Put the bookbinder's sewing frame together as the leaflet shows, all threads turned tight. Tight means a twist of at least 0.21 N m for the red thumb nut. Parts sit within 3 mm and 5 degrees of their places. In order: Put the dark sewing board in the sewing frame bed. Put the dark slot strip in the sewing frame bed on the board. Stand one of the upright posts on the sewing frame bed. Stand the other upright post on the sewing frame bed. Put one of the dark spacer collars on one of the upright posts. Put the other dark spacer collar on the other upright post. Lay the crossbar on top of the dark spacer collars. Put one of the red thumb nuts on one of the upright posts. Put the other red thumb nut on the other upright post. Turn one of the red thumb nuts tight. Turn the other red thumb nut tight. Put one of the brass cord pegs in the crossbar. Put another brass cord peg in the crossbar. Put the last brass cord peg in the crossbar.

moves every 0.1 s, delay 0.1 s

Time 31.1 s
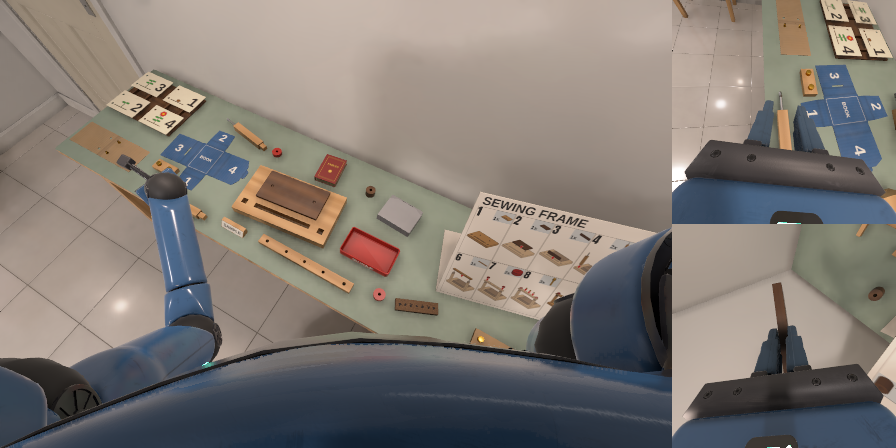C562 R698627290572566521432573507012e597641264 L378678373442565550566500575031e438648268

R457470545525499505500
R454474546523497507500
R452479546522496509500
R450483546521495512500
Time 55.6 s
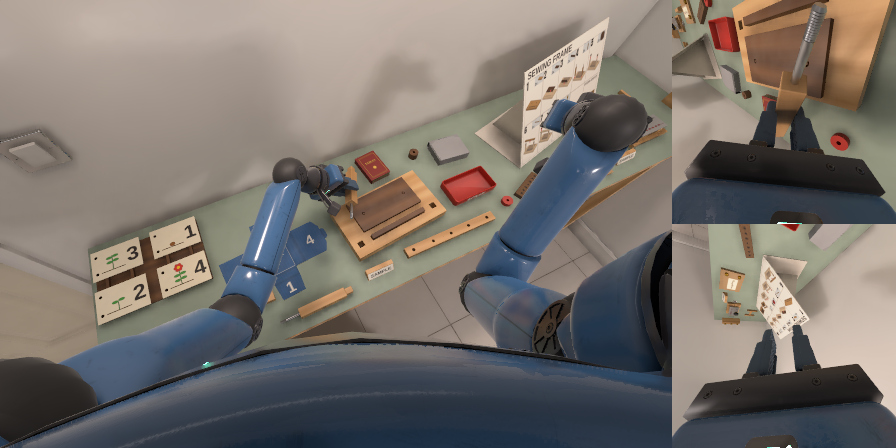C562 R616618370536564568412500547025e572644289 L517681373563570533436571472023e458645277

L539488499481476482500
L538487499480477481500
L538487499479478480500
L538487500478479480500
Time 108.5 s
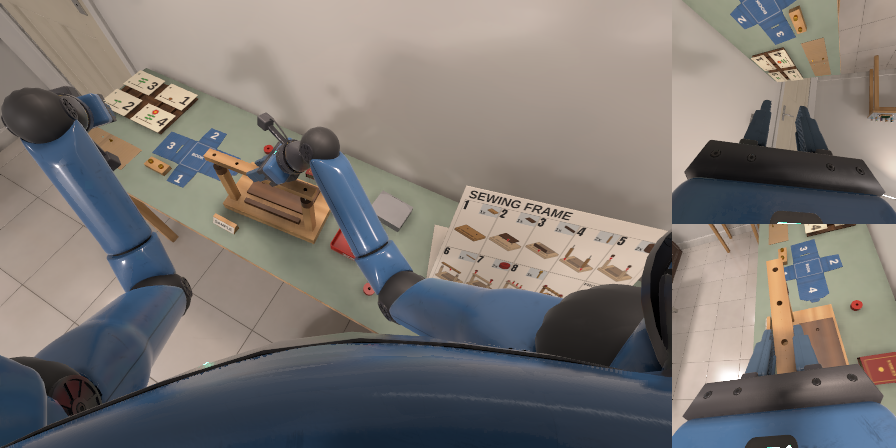C562 R453654366430566526540506592027e534644287 L380618374466564569411500455036e425638285

R499501502499500497500
R499502501499500497500
R499502500
R500503500
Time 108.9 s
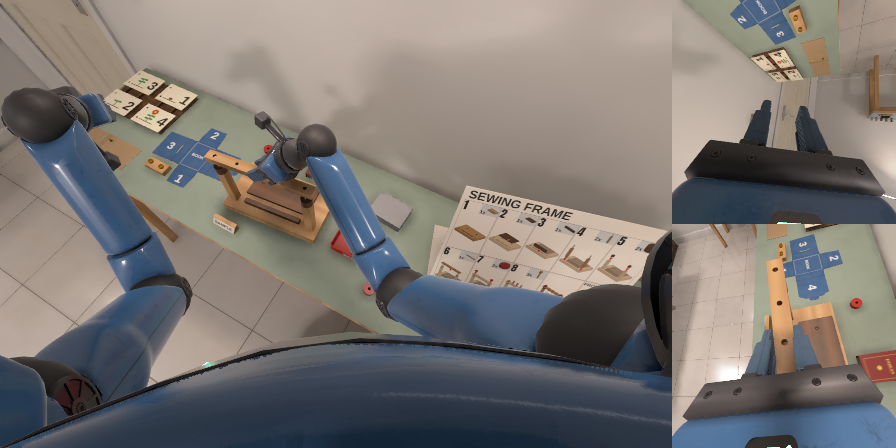C562 R453654366433569525540505591027e532643289 L380618374466564569411500455036e425638285

R501505500
R501506500
R500506500
R500505500
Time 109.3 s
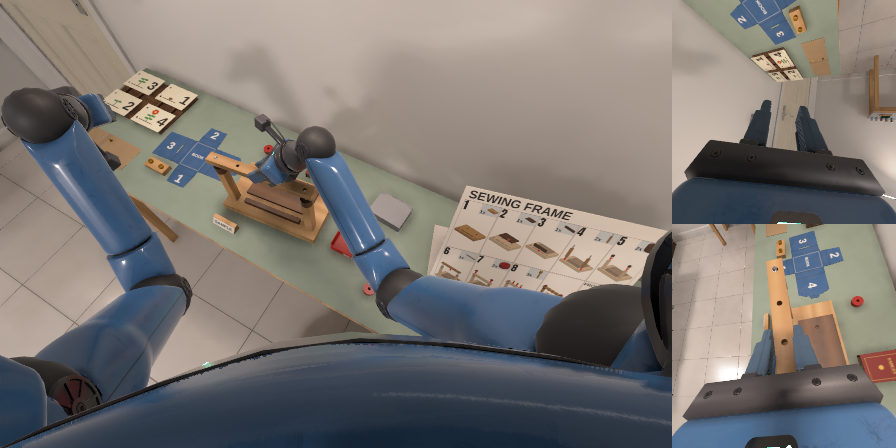C562 R453656367433569526540505591027e533644288 L380618374466564569411500455036e425638285

R500504499
R501503498503500500500
R501503497505500501500
R501503498504500501500
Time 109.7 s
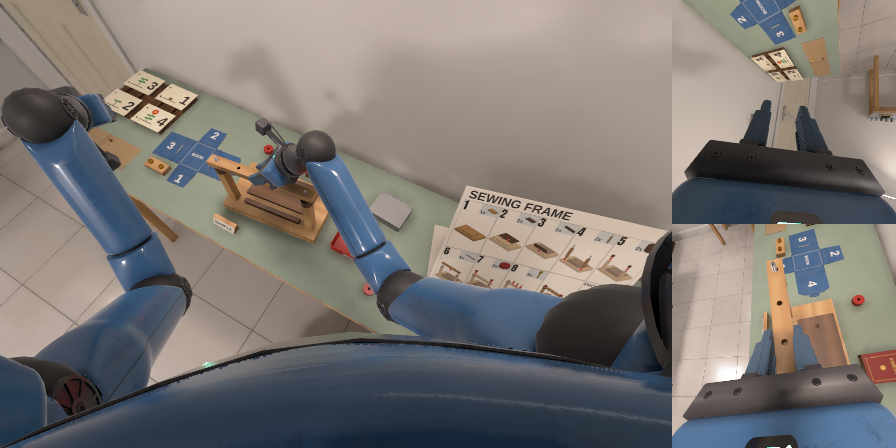C562 R453659366433569527540503592027e534645286 L380618374466564569411500455036e425638285

R501502499503500501500
R500502499
hold
hold
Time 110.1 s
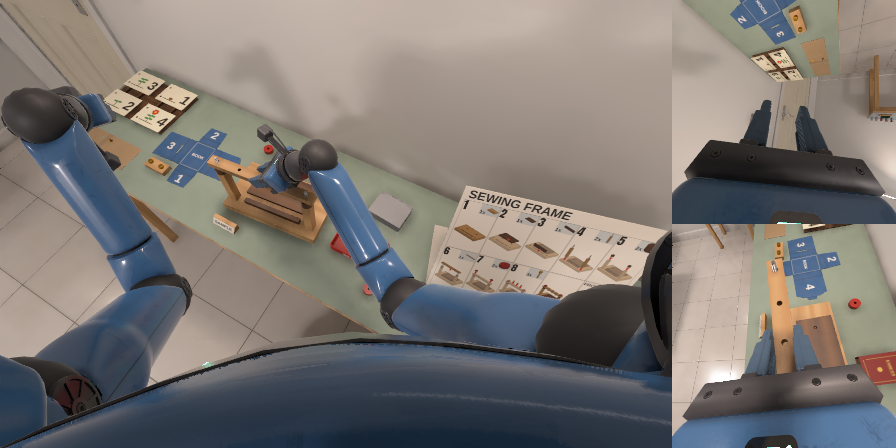C562 R453660366432567530540500592027e534645285 L380618374466564569411500455036e425639285

R500501500500500500513
hold
hold
hold
R501498499 L500501500500499500512
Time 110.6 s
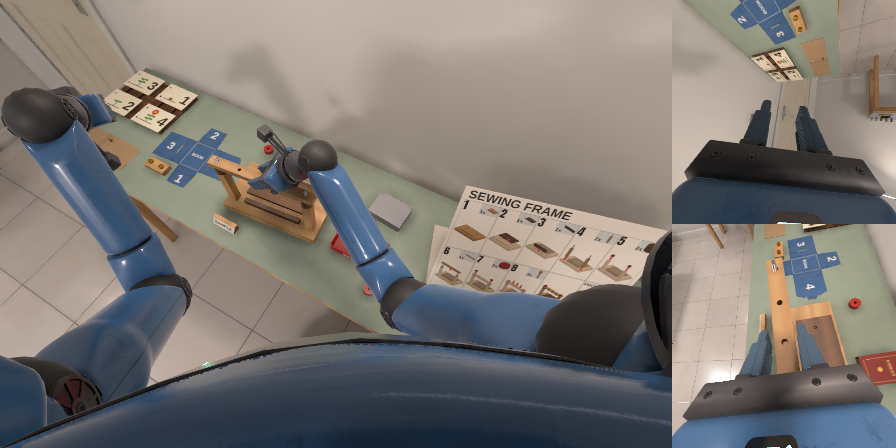C562 R453660366432567530540500592040e535645284 L380618374466564569411500455036e425638285

R506488497 L499508498500493497500
R511478495 L498517496499486492500
R512476495 L497527494498479488500
R510480496 L497535492498473485500
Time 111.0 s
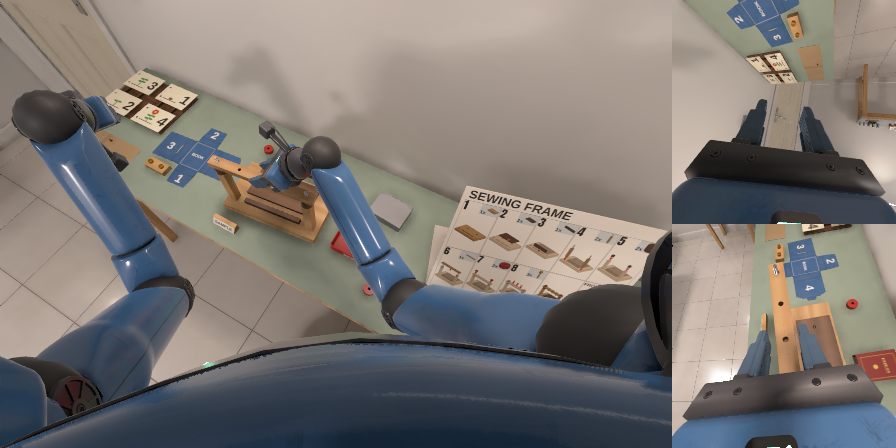C562 R456654364432567530540500592040e536646284 L379623373462568562419507442048e427639285

R505489498 L497540491498470484500
R501496499 L497541491497469483500
L498541491497469482500
L498540491498469482500
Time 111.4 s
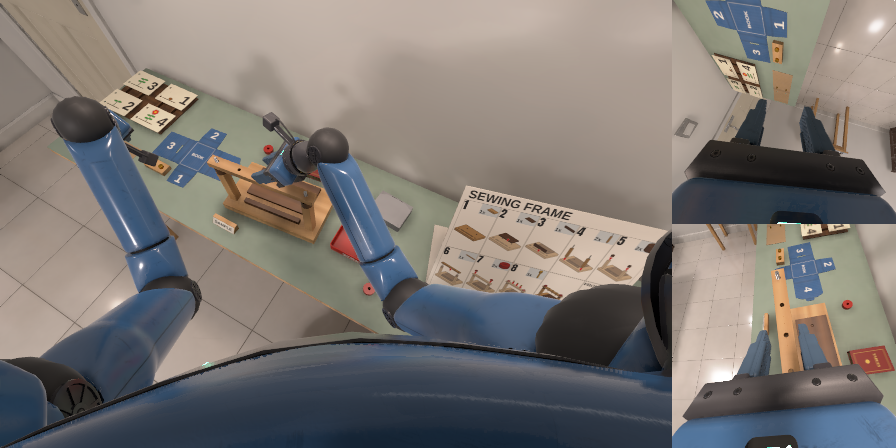C562 R458649363432567530540500592040e536646285 L378641370457581541456520413048e428639286

R500500500 L499540491498469483500
L499539491497469483500
L500539491497469483500
L501540491498469483500
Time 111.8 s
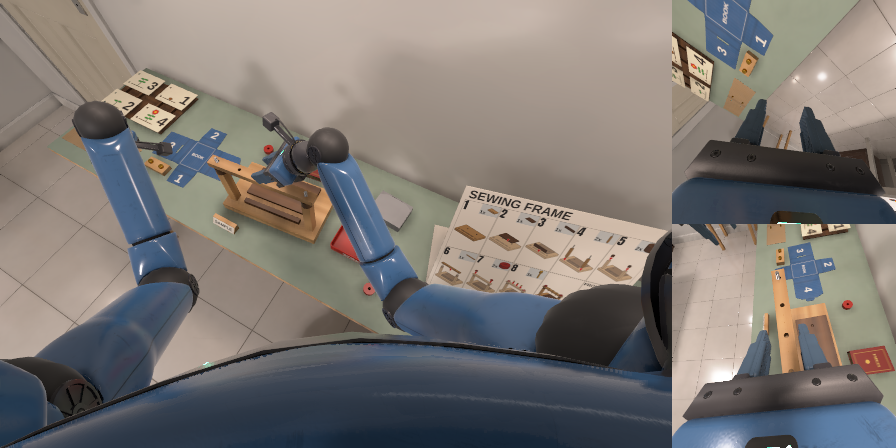C562 R458650363432567530540500592040e536646285 L377659366466592518507522403048e426637288

L501539492498469483500
L501538492498470483500
L502534494499472484500
L501530495499476486500
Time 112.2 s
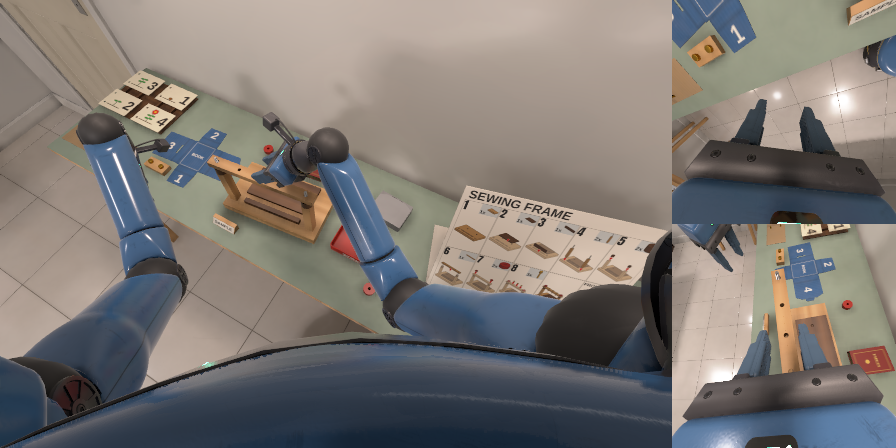C562 R458650363432567530540500592040e536646284 L378677362486599503554510417048e421634291

L501521496499482490500
L501514497499488493500
L501506499500494497500
L500501500
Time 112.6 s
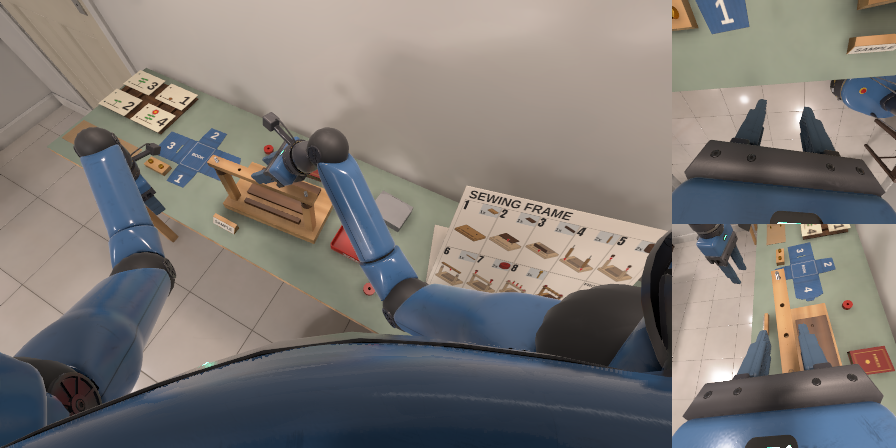C562 R458650363432567530540500592040e536646285 L378686361500600499574500433048e418632292

hold
hold
B500502497
B502505488
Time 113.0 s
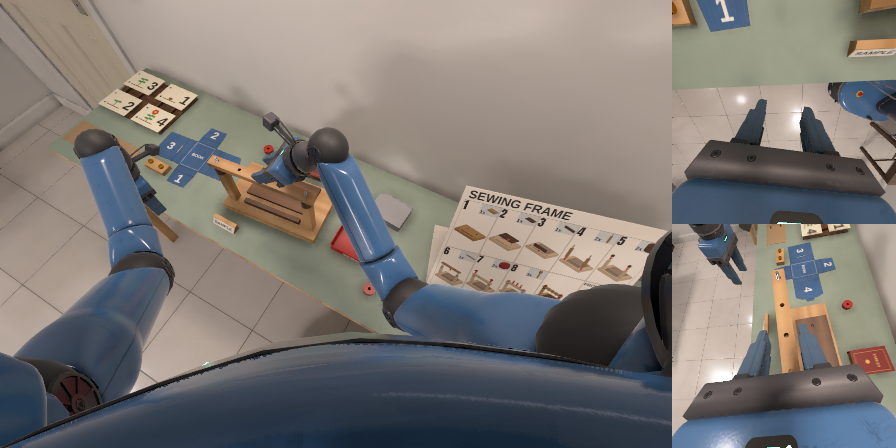C562 R458650363432567530540500592040e535646285 L378686361500600500574500433048e418632292

B504511475
B506516462
B507521451
B509525442
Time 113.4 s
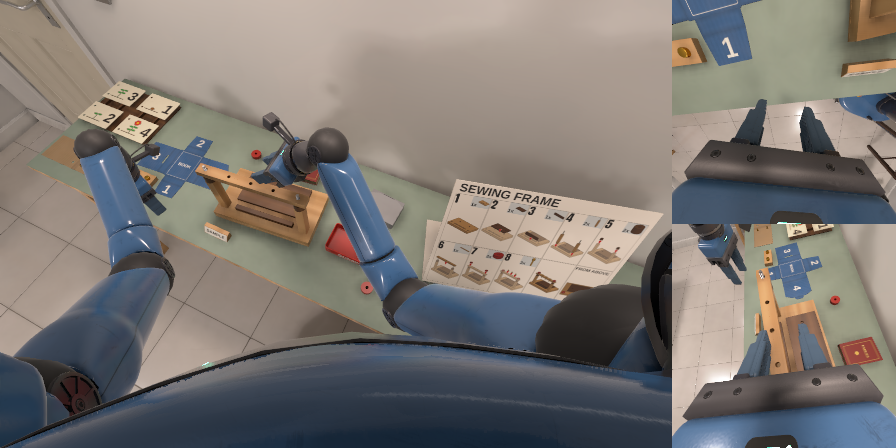C562 R458649363432567530540500592040e535646285 L378685361500600500574500433048e418632292

B510528434
B512530429
B512531426
B512531426
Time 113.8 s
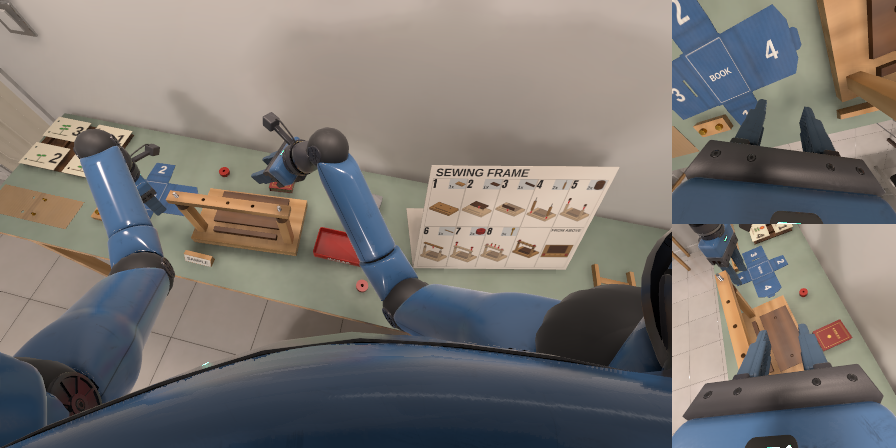C562 R458649364432567530540500592040e536646285 L378686361500600500574500433048e418632292

B511529429
B511527434
B509524442
B507521451
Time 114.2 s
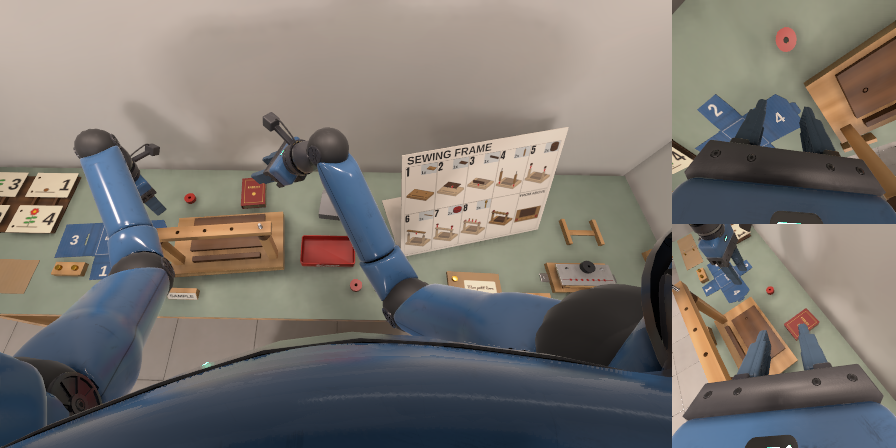C562 R458650363432567530540500592040e536646284 L378686361500600500574500433048e418632292

L501499499 B505516461
B504511473
B502505487
hold
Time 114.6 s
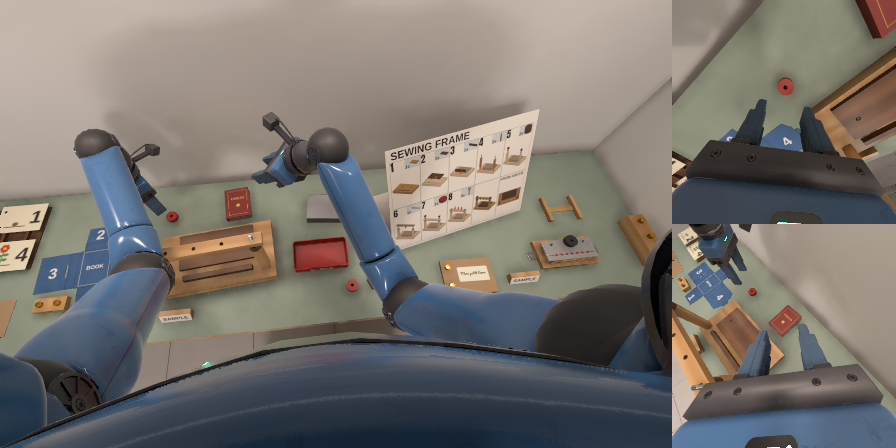C562 R458650363432567530540500592040e536646284 L378686361500600500574500433048e419632291

hold
hold
hold
hold
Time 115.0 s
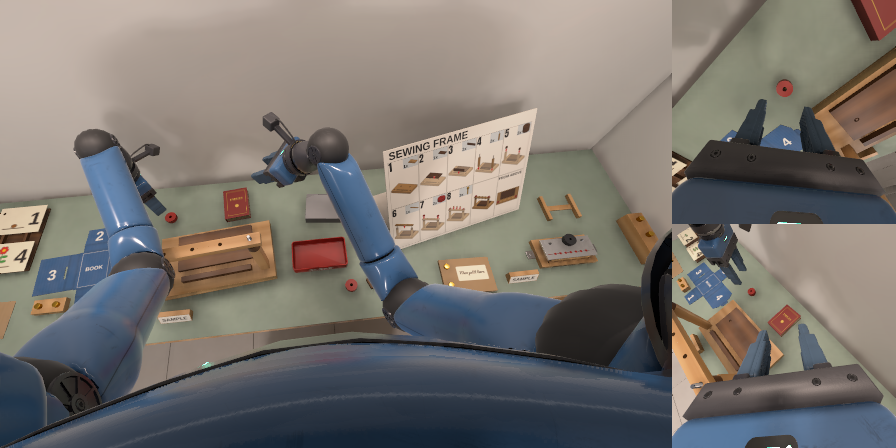C562 R458649363432567530540500592040e535646285 L378685361499600500574500433048e418632292

L500501500500499500500
L500502501500494500500
L501504501500487500500
L502506501500479500500
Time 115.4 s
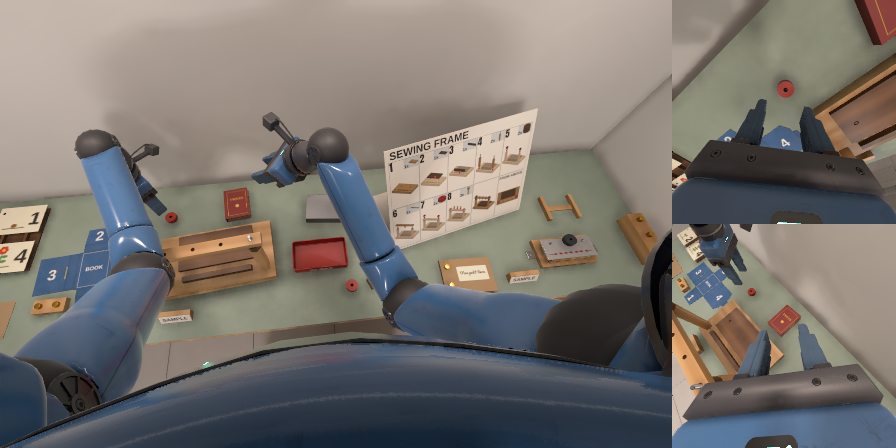C562 R458650363432567530540500592040e536646284 L378687361500600500580500441048e418632292

L502509502500474500500
L501511502500474500500
L501513502500478500500
L501515501500487500500
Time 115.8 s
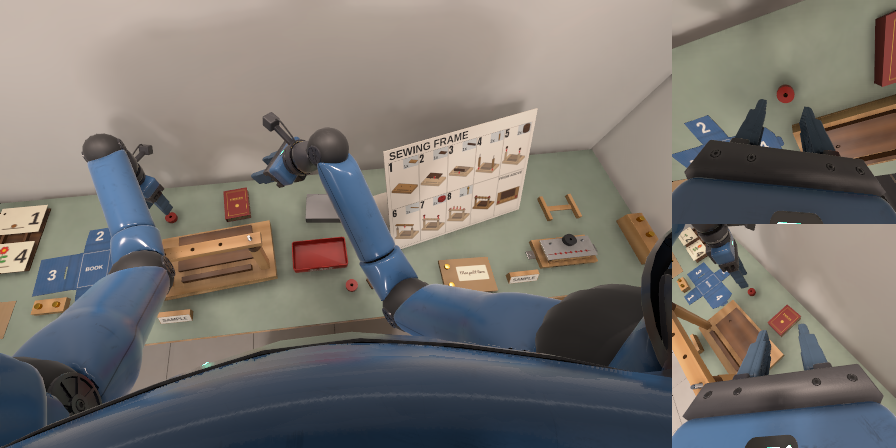C562 R458650363432567530540500592040e536646285 L379691362500600500596500471048e418632292

L501515500
L501509499
L500502500501500500500
hold
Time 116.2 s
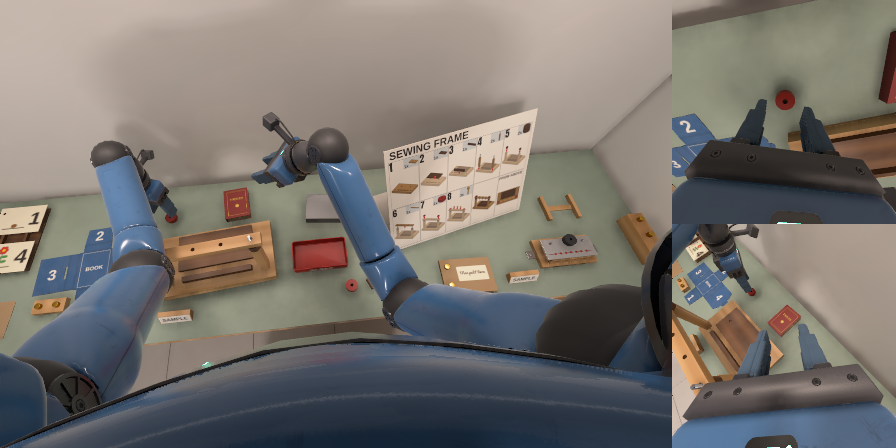C562 R458650363432567530540500592040e536646285 L379696362500600500598500478048e418632293

hold
L501508499
L502517499
L502519500
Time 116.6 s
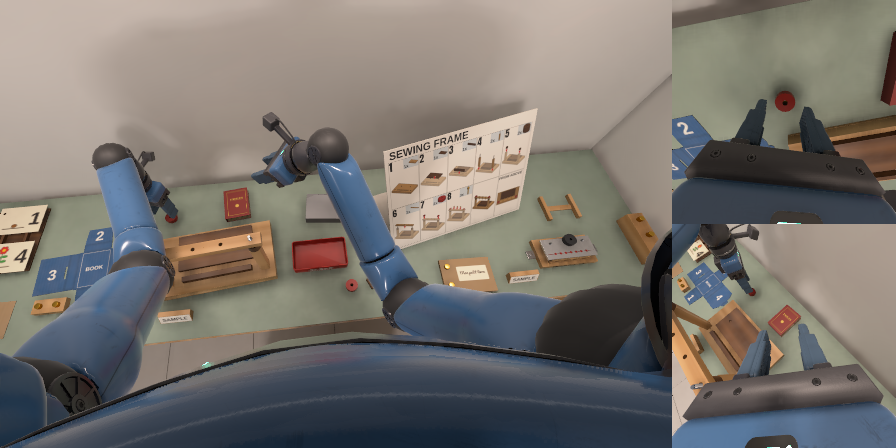C562 R458650363432567530540500592040e536646285 L379700362500600500598500478048e418632293

L501517500
L500515500
L500511500
L500505500
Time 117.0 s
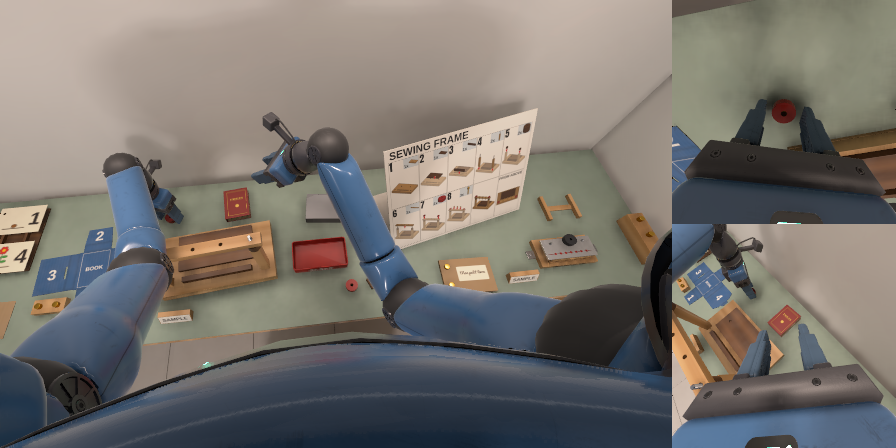C562 R458650363432567530540500592040e536646285 L380706362500600500598500478048e418630294

L500501500500500500500
hold
hold
L500500500500500500470
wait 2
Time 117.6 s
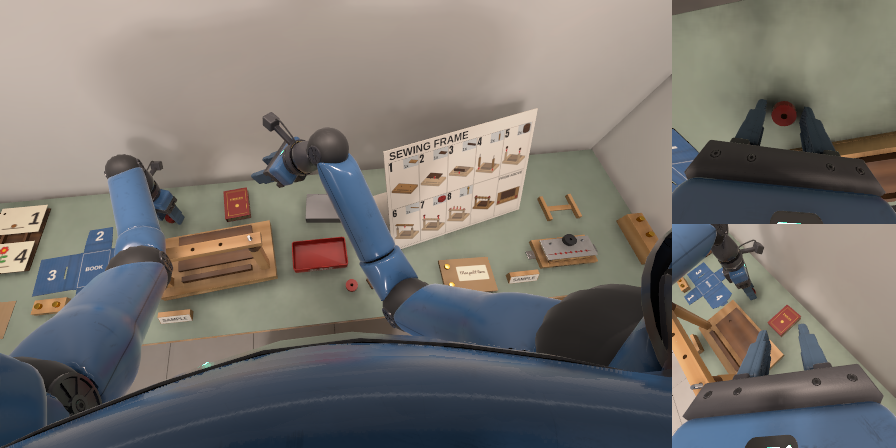C562 R458650363432567530540500592040e536646285 L380707362500600500598500478048e418630294

hold
hold
hold
R502501499500499499508 L500498499
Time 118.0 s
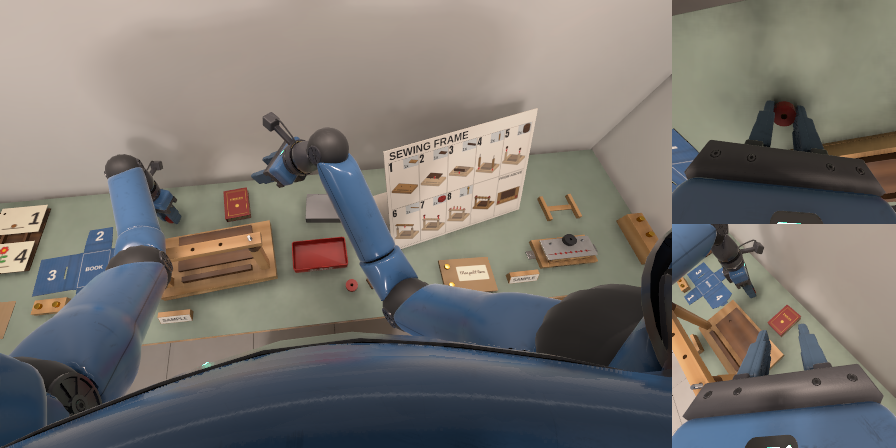C562 R458650363432567530540500592040e536646285 L380707362500600500598500478029e418630294

R510509495500495495500 L500488499
R521519489501489489500 L496477498
R533531483501483483500 L484471491
R543539479501478478500 L471469484
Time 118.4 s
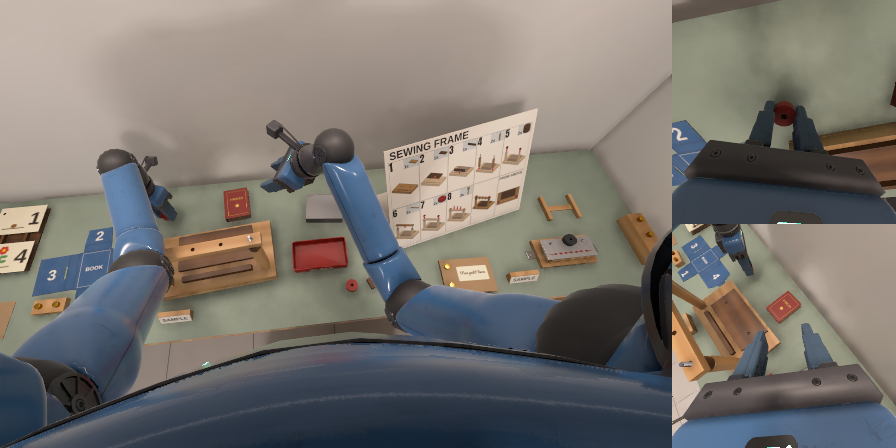C562 R467658359439577521525494597048e538646283 L376698360500600500598500478029e417632292

R547542477501476476500 L462469480
R548543477501476475500 L459471479
R549543477501475475500 L462475481
R550542478501475475500 L467478484
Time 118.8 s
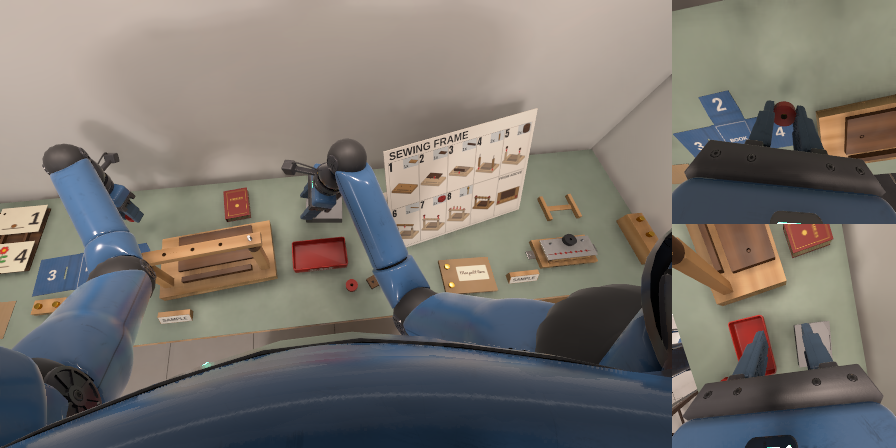C562 R488677349466594505485490598048e542648279 L360686352500600500598500478029e409630289

R547538480501477477500 L477484488
R541533483501480479500 L485489491
R531524487500485484500 L493494496
R520516492500491489500 L498498499
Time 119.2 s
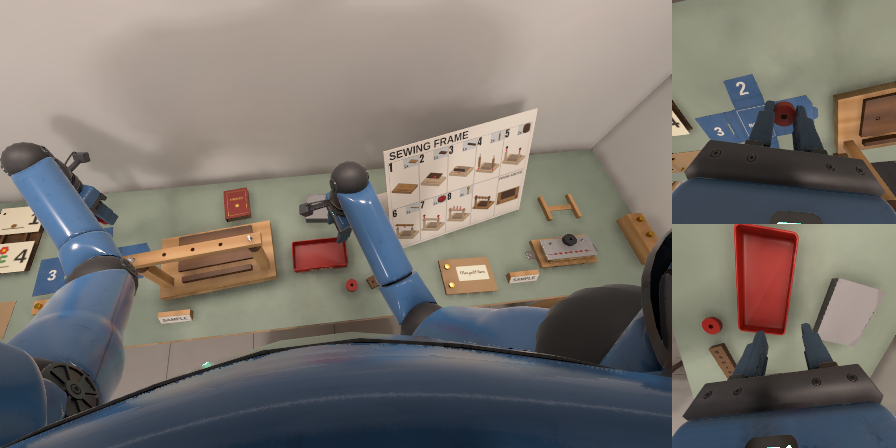C562 R505691342495600500454498589048e544650273 L352681348500600500598500478029e405628288

R510508496500496494500
R503503499500498498500
hold
R500499500
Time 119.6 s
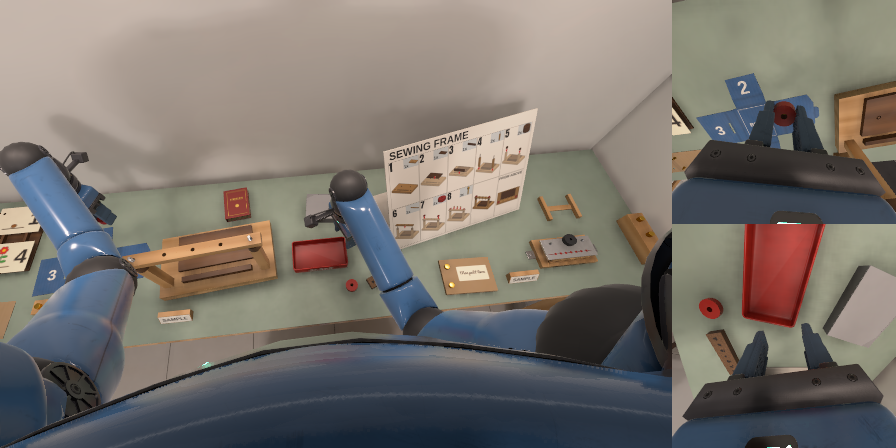C562 R508693341500600500450501587048e545651272 L352681348500600500598500478029e405628288

hold
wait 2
L501499500
hold
R501500499
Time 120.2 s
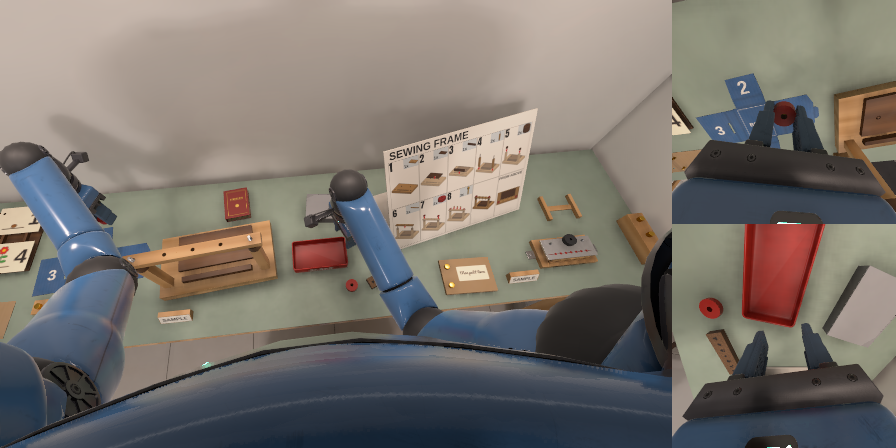C562 R508693341500600500450500587048e545651272 L352681348500600500598500478029e405628288

hold
hold
R500498500 L500498500
R500492500e500493500 L500493500e500493500
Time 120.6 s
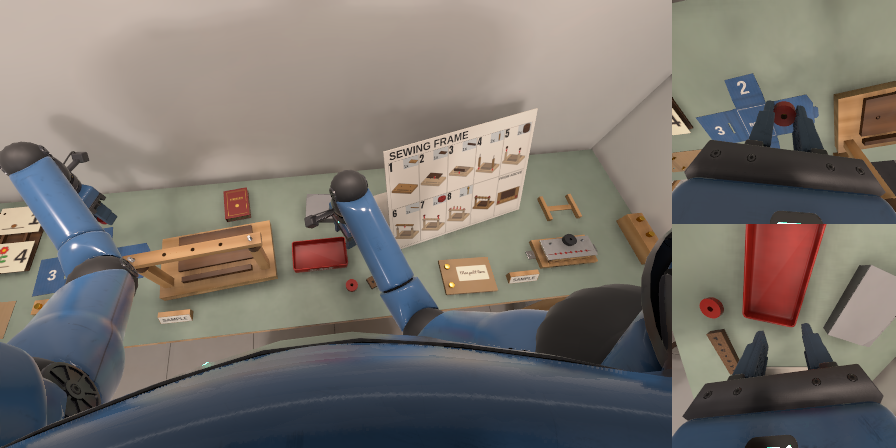C562 R508693341500600500450500587048e545651272 L352680348500600500598500478029e405628288

R500485500e500485500 L500486500e500485500
R500479500e500480500 L500479500e500480500
R500475500e500480500 L500474499e500479500
R500475500e500479500 L500474499e500479500
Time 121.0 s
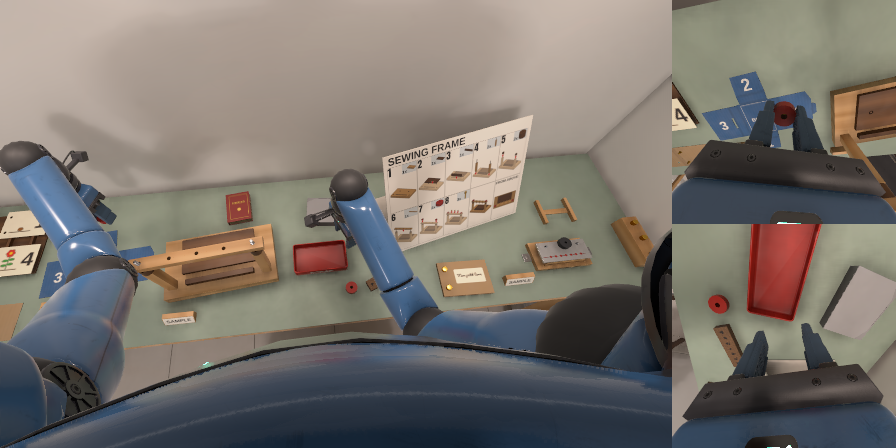C562 R508692341500600500450500587048e545651272 L352679348500600500598500478029e405628288

R500478500e500479500 L500478499e500479500
R500480500e500479499 L500480500e500479500
R500479500e500480499 L500479500e500479500
R500480499e500480499 L500480500e500480500
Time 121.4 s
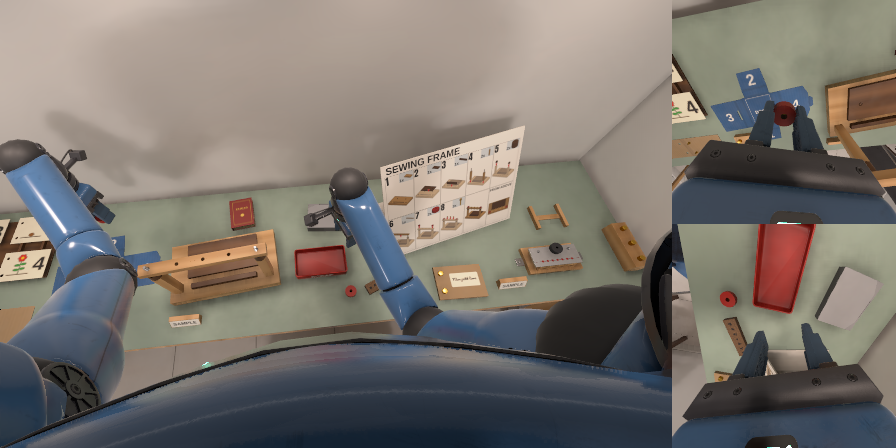C562 R508691341500600500450500587048e545651272 L352679348500600500598500478029e405628288

R500480500e500480499 L501480500e500480500
R500480500e500480499 L501480500e500480500
R500481500e500480499 L500481500e500480500
R500485500e501480498 L500485500e500480500
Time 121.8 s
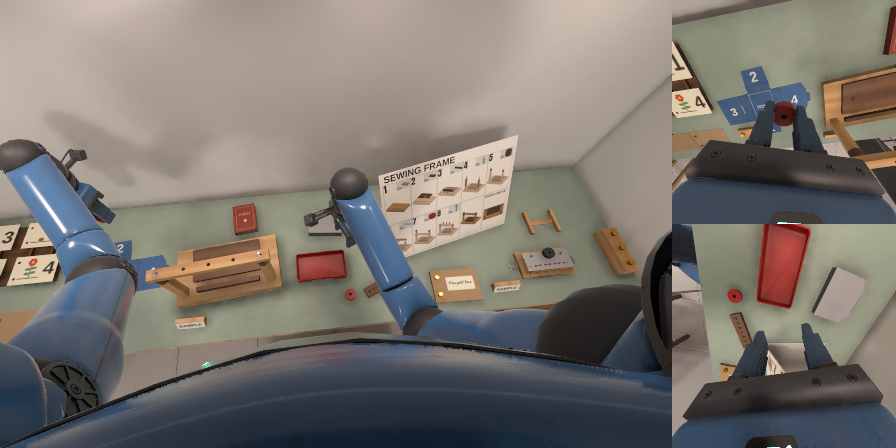C562 R508691341500600500450500587048e545651272 L352679348500600500598500478029e405628288

R500491500e501486498 L500491500e500486500
hold
hold
hold
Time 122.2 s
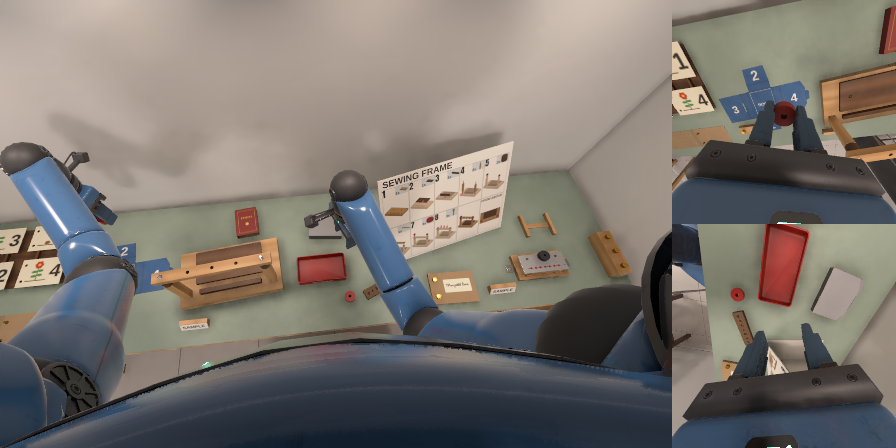C562 R508693341500600500450500587048e545651272 L352681348500600500598500478029e405628288

R500499500
hold
B498498503
B491492511
B482484522
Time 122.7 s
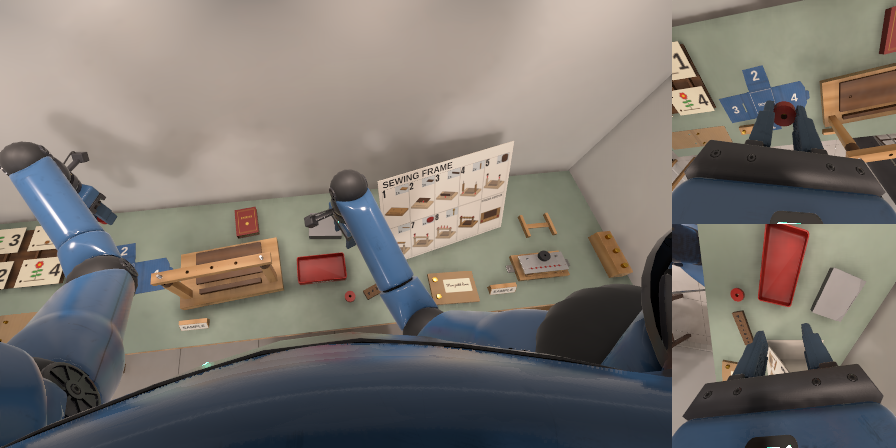C563 R508693340500600499450501587048e546651271 L352681348500600500598500478029e406628286

B473477532
B466471541
B462467547
B461465549
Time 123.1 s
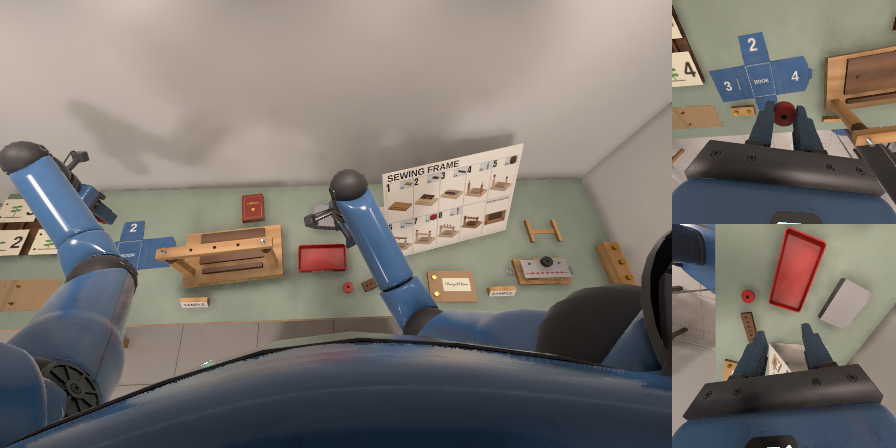C563 R509693340500600499450501587048e547651270 L353681347500600500598500478029e407628284

B462466548
B464468545
B469473539
B477479530
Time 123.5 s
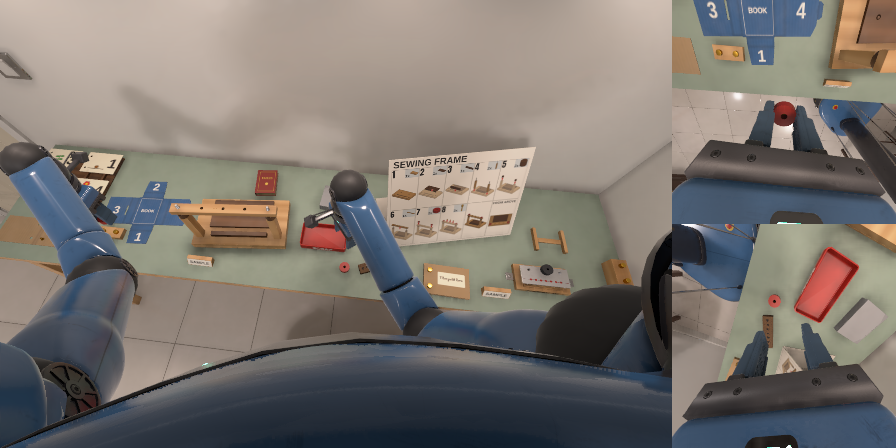C562 R508693341500600500450500587048e545651272 L352680348500600500598500478029e406628286

B485487520
B493494509
hold
hold
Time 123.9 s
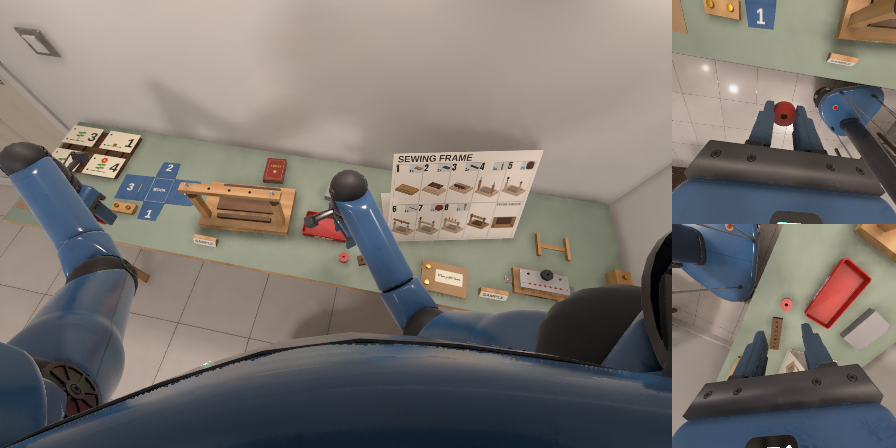C562 R508693341500600500450500587048e544651273 L352680348500600500598500478029e404628290

hold
L500499499
hold
L502497497
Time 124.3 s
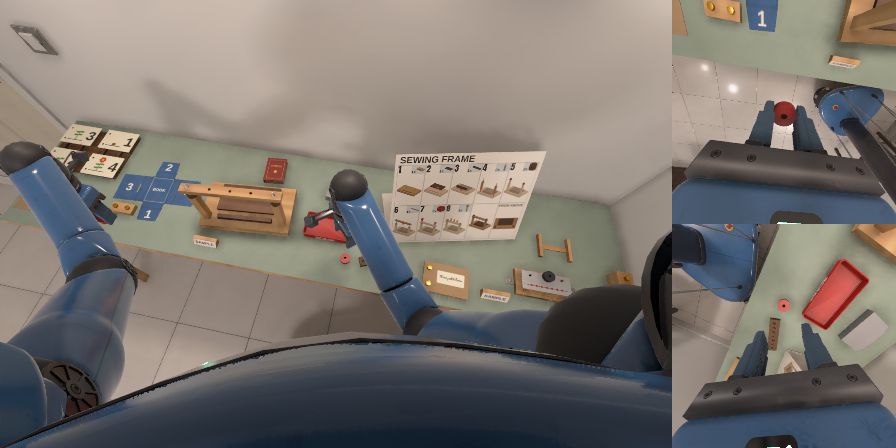C563 R508693340500600499450501587048e545651271 L352681347500600500598500478029e406628287

hold
hold
hold
R499504501500493500500 L508499507503499502500
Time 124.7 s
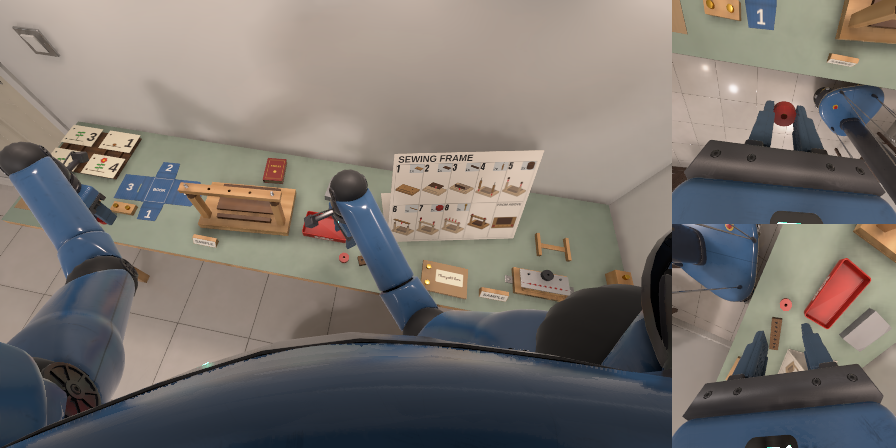C562 R508693341500600500450500587048e545651272 L352680348500600500598500478029e405628289

R500507500500485500500 L520497513506498504500
R501511499500476500500 L532495520509498505500
R501514500500470500500 L539493526511497506500
R501516500500467500500 L544493528508497504500
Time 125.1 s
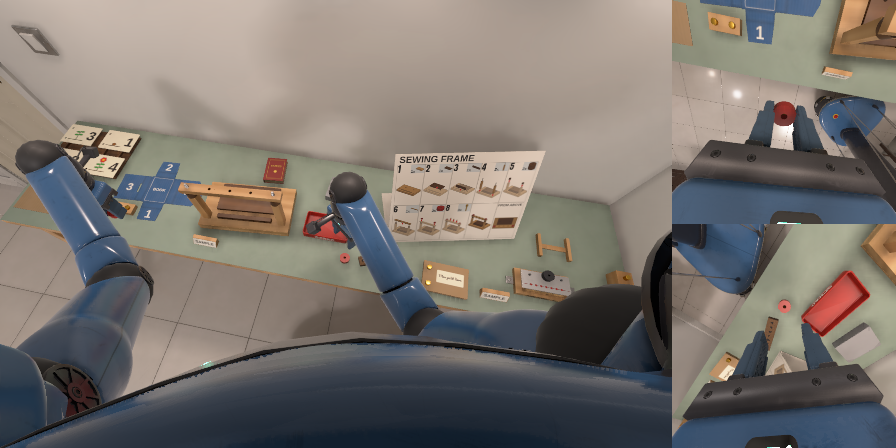C562 R508697341501600500428501570048e545651271 L362679355494599510598508481029e416635285

R500516501500466501500 L546494528503497501500
R499517501500466501500 L546495527497496498500
R499517501500465500500 L546495525492496495500
R500517501500465500500 L542497522490497493500
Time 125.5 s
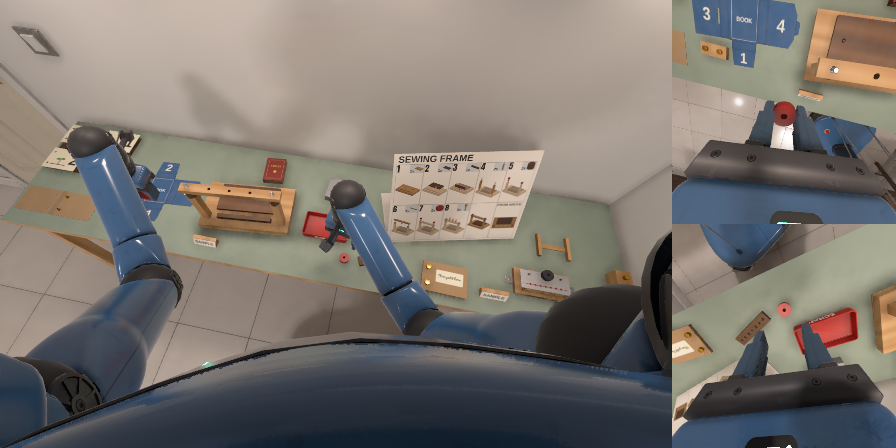C562 R508703341500600500405500531048e545651271 L380677365491599513599510486029e422635289

R500516501500466500500 L534501517491498493500
R500516500500466500500 L520507509494499496500
R500516500500465500500 L507511502
R500516500500465501500 L501509500
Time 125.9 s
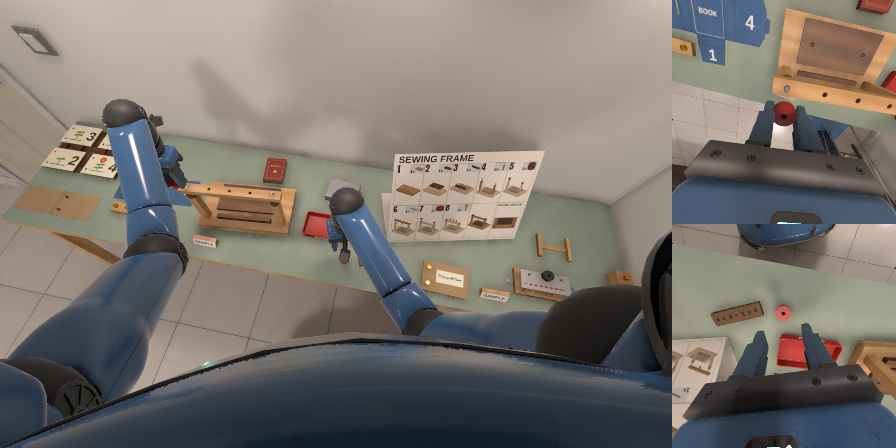C562 R508712341500600499404500472048e545651271 L395679373500600499599500489029e424628299

R500516500501466501500
R500516500501469500500
R500517500500475500500
R500517501500485500500
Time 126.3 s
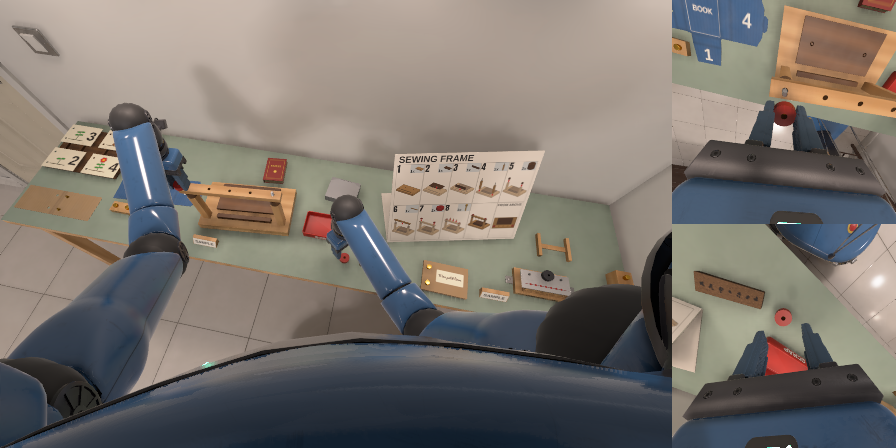C562 R508720342500600500428500430048e545651272 L395680373500600500599500489029e424629299

R500516500500494500500
R500510499
L500499499
hold
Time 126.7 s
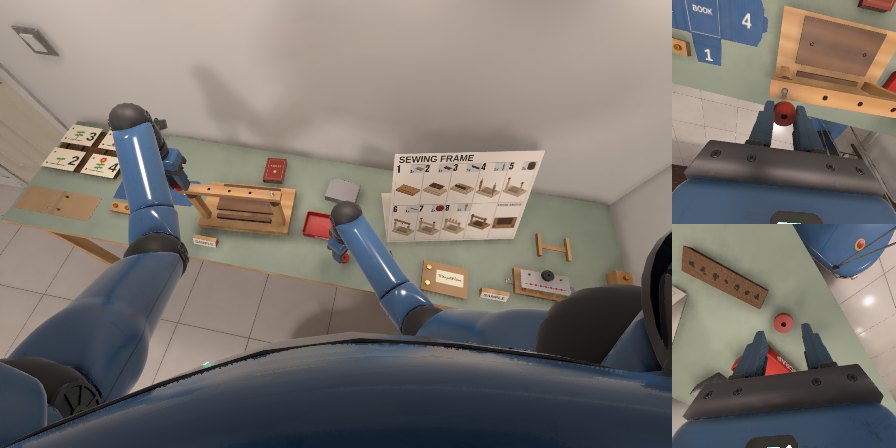C562 R508725342500600500435500424048e544650272 L395680373500600500599500489029e424629299

hold
R501508500
R501517499
R501519499
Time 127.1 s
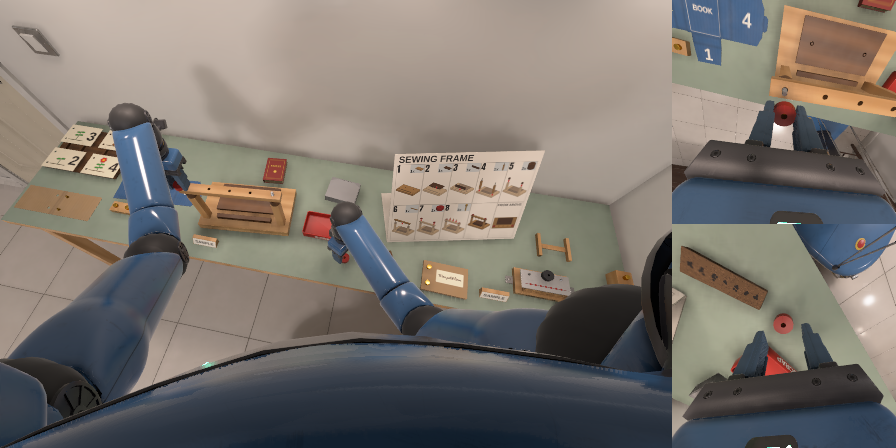C562 R508728342500600500435500424048e544650273 L395680373500600500599500489029e424629299

R501517500
R500514500
R500511500
R500506499
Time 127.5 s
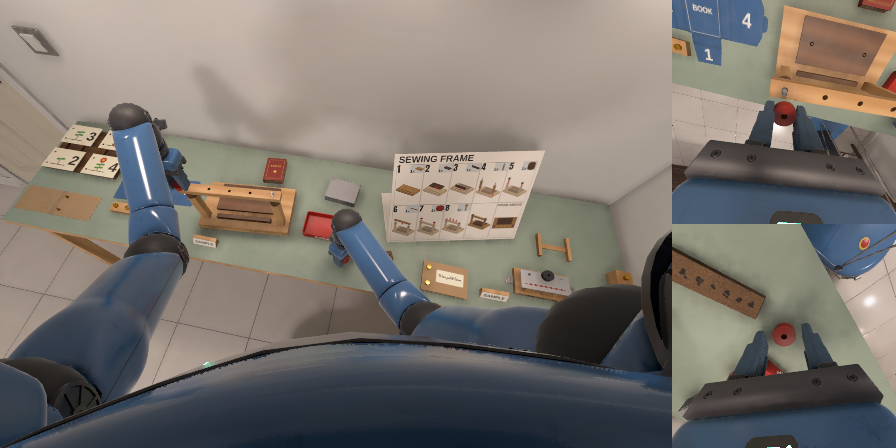C562 R508735341500600500435500424048e543650275 L395680373500600500599500489029e424629299

hold
hold
R501500500
R501500500500500500470
